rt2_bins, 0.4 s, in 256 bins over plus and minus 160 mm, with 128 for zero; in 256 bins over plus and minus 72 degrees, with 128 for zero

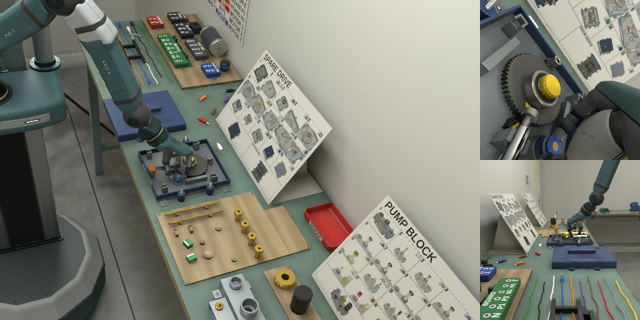R 334 475 30, 29 -3 -96, 16 99 2, 10, tips 15 28 124, 15 62 125, 6 45 63. Base. Camera 1366 91 1109, -65 36 -67, 39 91 12

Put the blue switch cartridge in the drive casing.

0 128 128 123 128 128 128 255 128 128 128 128 128 128 128 128 128 128 128 128
